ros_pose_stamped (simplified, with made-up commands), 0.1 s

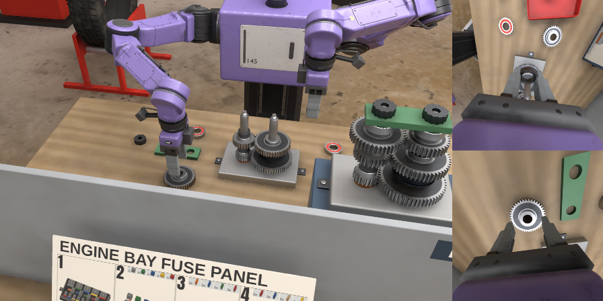R 564 -195 865, 0 0 -100, -100 2 0, 56. L 464 136 1006, 0 1 -100, 100 -2 0, 31. Base. Camera 1388 94 1662, -74 -14 -66, -18 98 -1
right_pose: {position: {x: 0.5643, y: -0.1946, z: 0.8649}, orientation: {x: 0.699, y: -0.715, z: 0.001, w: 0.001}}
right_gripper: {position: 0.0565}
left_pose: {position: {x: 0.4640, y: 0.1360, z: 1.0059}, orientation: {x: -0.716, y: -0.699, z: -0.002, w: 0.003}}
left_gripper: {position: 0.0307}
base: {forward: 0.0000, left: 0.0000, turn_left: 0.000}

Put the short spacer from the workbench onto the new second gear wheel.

right_pose: {position: {x: 0.5645, y: -0.1949, z: 0.8649}, orientation: {x: 0.699, y: -0.715, z: 0.001, w: 0.000}}
left_pose: {position: {x: 0.4733, y: 0.0723, z: 1.0152}, orientation: {x: -0.716, y: -0.698, z: -0.001, w: 0.001}}
left_gripper: {position: 0.0000}
